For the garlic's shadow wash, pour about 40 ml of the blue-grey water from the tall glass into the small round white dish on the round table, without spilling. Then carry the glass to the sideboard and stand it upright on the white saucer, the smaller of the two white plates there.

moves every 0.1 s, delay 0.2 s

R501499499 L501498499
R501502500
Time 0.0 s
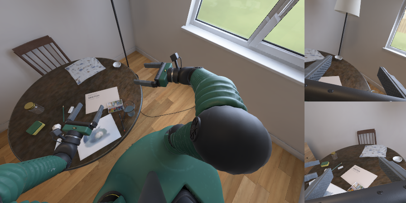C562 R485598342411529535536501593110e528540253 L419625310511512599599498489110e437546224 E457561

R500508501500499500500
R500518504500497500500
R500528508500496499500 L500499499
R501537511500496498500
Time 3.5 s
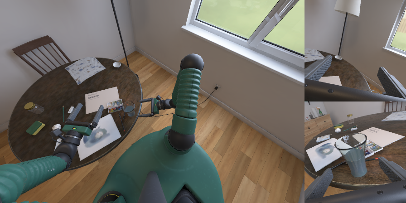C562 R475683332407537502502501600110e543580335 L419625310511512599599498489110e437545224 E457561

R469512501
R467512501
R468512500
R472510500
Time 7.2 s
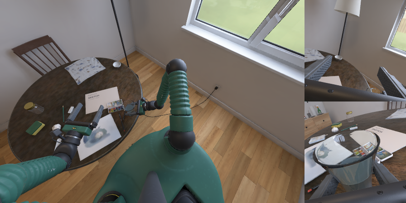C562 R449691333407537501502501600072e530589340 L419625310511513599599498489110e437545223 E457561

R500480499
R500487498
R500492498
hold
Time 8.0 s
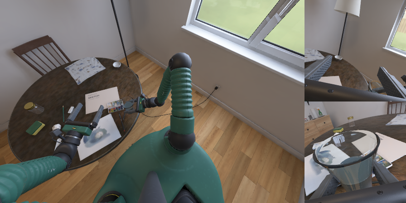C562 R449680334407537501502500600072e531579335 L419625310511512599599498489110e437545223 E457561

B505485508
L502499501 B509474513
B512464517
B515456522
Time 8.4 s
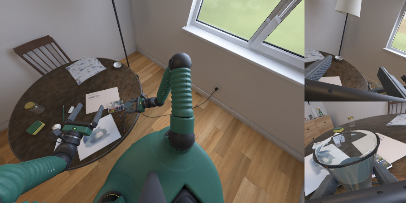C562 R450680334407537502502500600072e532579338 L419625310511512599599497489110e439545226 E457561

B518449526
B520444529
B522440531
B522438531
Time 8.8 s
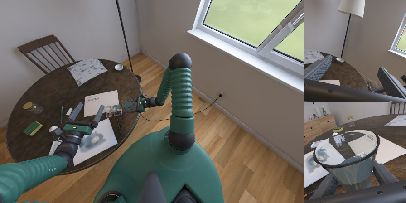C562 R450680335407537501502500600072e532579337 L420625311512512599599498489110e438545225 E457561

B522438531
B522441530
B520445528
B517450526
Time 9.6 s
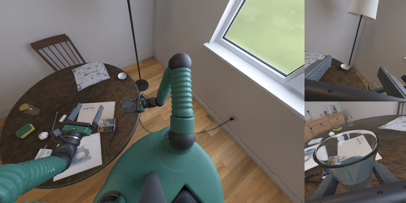C562 R449681333407537501502501600072e529579334 L418625309511513599599498489110e436545222 E457561

hold
hold
hold
hold
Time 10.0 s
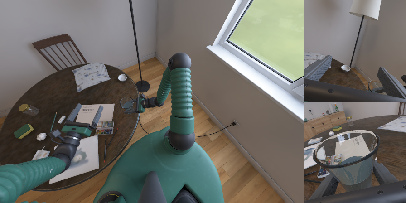C562 R448681332407537501501501600072e529578333 L418625308511513599599498489110e435545221 E457561

hold
hold
hold
hold
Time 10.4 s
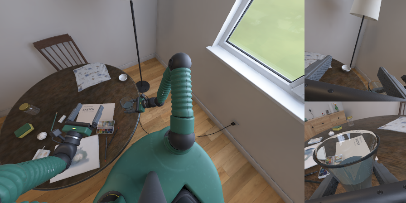C562 R449680333407537501502500600072e531579335 L419625310511512599599498489110e437545223 E457561

hold
R500497504500501500500
R500497510500503500500
R499497519501505499500
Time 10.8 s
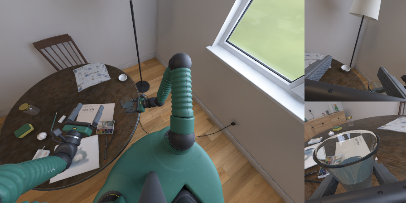C562 R449680334407537501502500600072e531579335 L419625310511513599599498489110e437545223 E457561

R499497527501506498500
R498497536501508498500
R498497545502510498500
R498497551502512498500
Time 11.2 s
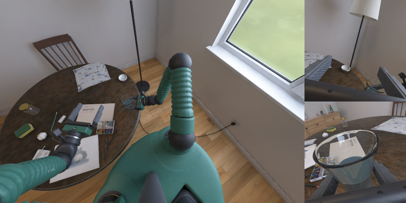C562 R449680340408538506507500600072e530578335 L419625310511513599599498489110e437545223 E457561

R498496555502513498500
R498496556502514498500
R498496556502514497500
R499496556502514497500
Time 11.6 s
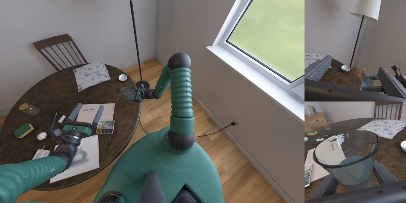C562 R448680363411541522523498597072e529578335 L419625310511513599599498489110e437545223 E457561

R499496556502514498500
R499496556502514498500
R500495557502514497500
R500495556502514497500
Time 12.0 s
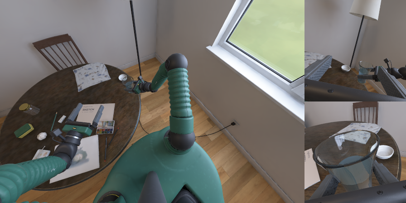C562 R447680387419543540541495591072e526580336 L419625310511513599599498489110e437545223 E457561

R500495556502514497500
R499495555502513497500
R500495554503513496500
R501498547503512493500
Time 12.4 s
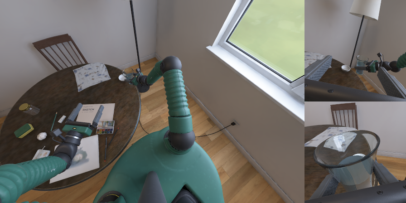C562 R446680408428545553556492582072e521585337 L419625310511513599599498489110e437545223 E457561

R501501537503510490500
R501503521504506487500
R501504508504503485500
R501506501503501484500e462503486
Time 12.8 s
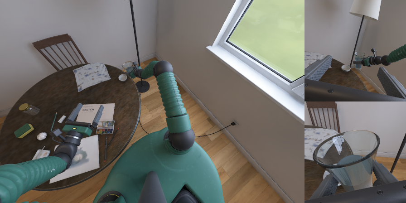C562 R446681430442548566568484572072e512592338 L419625309511513599599498489110e437545223 E457561

R501506499503501484500
R502506498503501484500
R502505499503500484500
R503505499503500485500e470512485
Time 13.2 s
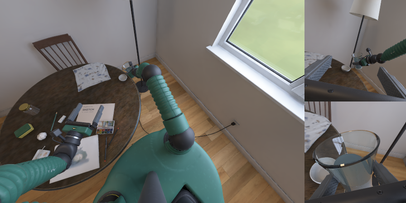C562 R446685435457557570564465568072e498593333 L419625309511513599599498489110e437545223 E457561

R502505499503500487500e471515485
R502503499503500488500e478514489
R502502498502501490500
R502500498502501493500
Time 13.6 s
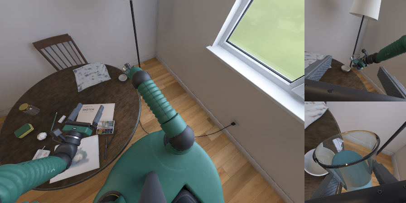C562 R447690435469562572555450567072e486597327 L419625309511513599599498489110e438545223 E457561

R502499498501500496500
R501497499501500498500
hold
hold
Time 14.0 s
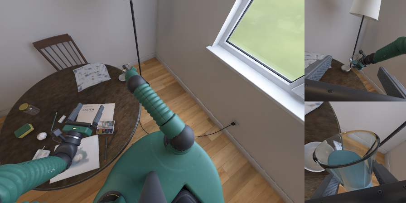C562 R448691435477564573550443565072e482601324 L419625309511513599599498489110e438545223 E457561

hold
hold
hold
R501496498
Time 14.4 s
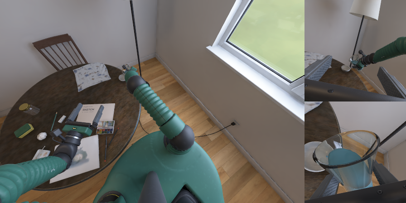C562 R448692435477564574550443565072e482601324 L419625309511513599599498489110e438545223 E457561

hold
hold
R501496498
hold
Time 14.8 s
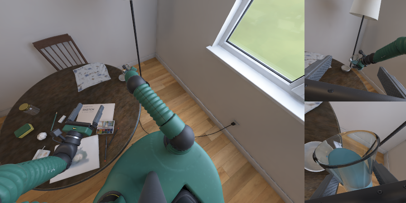C562 R448691435477564574550443565072e482601324 L419625309511513599599498489110e438545223 E457561

hold
hold
hold
hold
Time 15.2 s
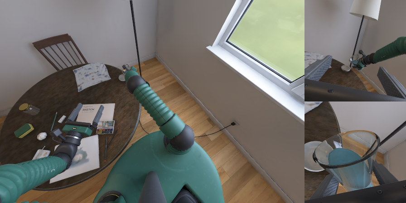C562 R448691435477564574550443565072e482601324 L419625309511513599599498489110e438545223 E457561

hold
hold
hold
R502498499500499496500
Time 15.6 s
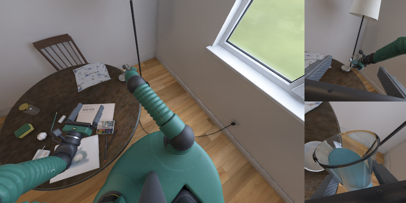C562 R448691435477564574550443565072e482601324 L419625309511513599599498489110e438545223 E457561

R503500500501499493500
R505502500502500490500
R505503500502500487500
R504502500502500487500e495513498
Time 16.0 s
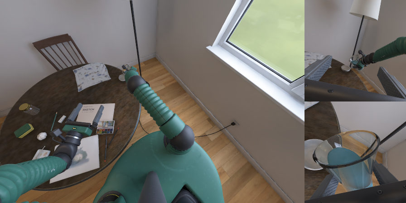C562 R448692436480565574546440565072e481602324 L419625309511513599599498489110e438545223 E457561

R504501499502500488500e498511501
R502499499502500492500e500507500
hold
R500497498501500499500
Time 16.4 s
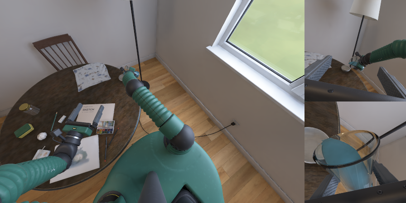C562 R450695436492565575534431564072e479607323 L419626309511513599599498489110e438545223 E457561

R501497498501500498500
hold
R501497498500500499500
R501497498500500499500
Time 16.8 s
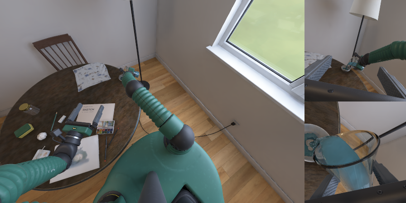C562 R450695436494565576532429563072e479608323 L419625309511513599599498489110e438545223 E457561

hold
hold
hold
R500495498500500504500
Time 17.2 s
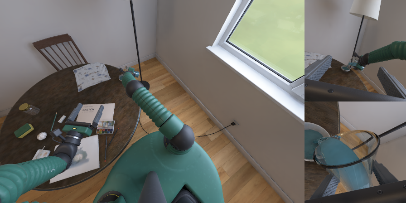C562 R451695436496565576530428563072e479608323 L419625309511513599599498489110e438545223 E457561

R499494497499500508500
R498491497498500513500
R497488498498500516500
R497488498498500515500
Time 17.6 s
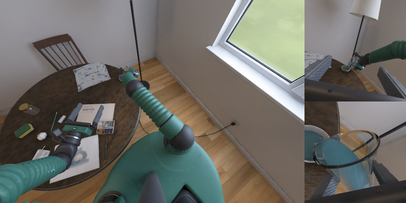C562 R450695436492565576534431563072e479607323 L419625309511512599599498489110e438545223 E457561

R498490498498500511500
R499493497499500506500
hold
hold
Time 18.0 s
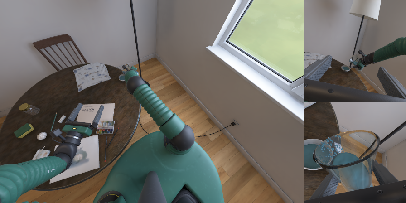C562 R449691436478564574548441565072e482602324 L419625309511512599599498489110e438545223 E457561

R500497498
hold
hold
hold
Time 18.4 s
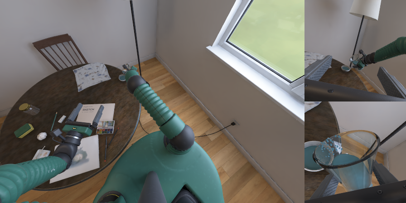C562 R449691436477564573549442566072e482601324 L419625309511512599599498489110e438545223 E457561

hold
hold
hold
hold
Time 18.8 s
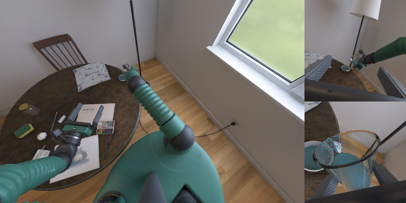C562 R449691436477564573549442566072e482601324 L419625309511513599599498489110e438545223 E457561

hold
R501500499501500494500
R501504499502501488500
R501506499503501484500
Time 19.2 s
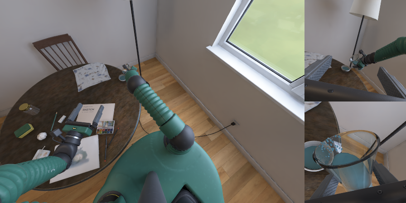C562 R449691436477564573549442566072e482601324 L419625309511513599599498489110e438545223 E457561

R501504498503500482500
R501501498503500486500
R501499498502500492500
R500498498501500496500
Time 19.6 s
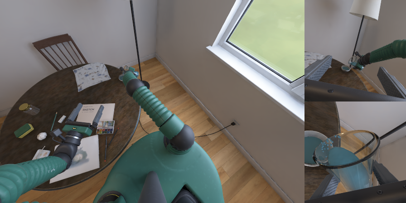C562 R449695436492565575535431563072e480607323 L419625309511513599599498489110e438545223 E457561

R500497498500499499500
R500495498500499504500
R499493498499500509500
R497490497498500514500
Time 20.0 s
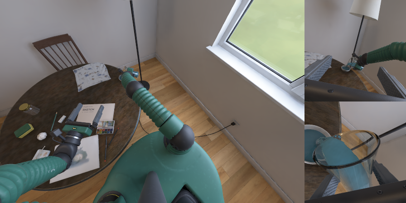C562 R449695436497564576530428562072e479609323 L419625309511513599599498489110e438545223 E457561

R497489497497500517500
R498488497498500516500
R499490498498500512500
R499493498499500506500
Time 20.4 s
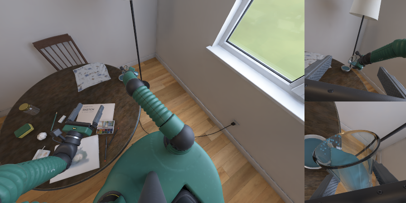C562 R448693436484565575542436564072e480604324 L419625309511512599599498489110e438545223 E457561

hold
hold
hold
hold
